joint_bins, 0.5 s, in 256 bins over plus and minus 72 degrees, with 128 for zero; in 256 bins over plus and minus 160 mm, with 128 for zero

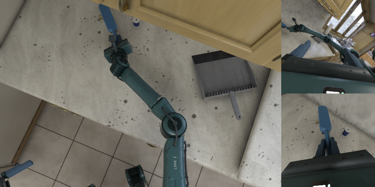R joints 79 29 -85 50 -139 45 34, 772 -315 96, 78 -20 -60, -1 -95 30, 18. L joints 46 37 -4 132 -72 67 17, 335 84 401, 13 -99 -7, -91 -15 38, 110. Torso joints 333. Camera 323 -230 1149, 17 -8 -98, -39 -92 1

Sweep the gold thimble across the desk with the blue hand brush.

127 125 128 120 128 125 127 0 128 128 128 128 128 128 128 255 128
